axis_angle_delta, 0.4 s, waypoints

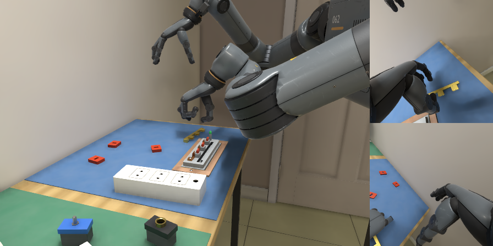R 533 -289 228, 0 0 -100, 100 0 0, 96, tips 17 -13 122, 29 106 123, 6 107 125, -18 107 121. L 458 -191 45, 0 0 -100, -98 20 0, 19, tips 18 -22 108, 26 -71 109, 6 -44 75, -13 -40 67. Base. Camera 425 622 296, 8 -95 -30, -100 -8 -1

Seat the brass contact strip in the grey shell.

right position: 0.0 0.0 0.0
left position: 0.0 0.0 -4.5; rotation: -0.86 -0.50 -0.13 0.7; gripper: 1.9; thumb: 0.0 0.1 0.0; index: 0.0 0.0 0.0; middle: 0.0 0.0 0.0; ring: 0.0 0.0 0.0
base: 0.0 0.0 0.0
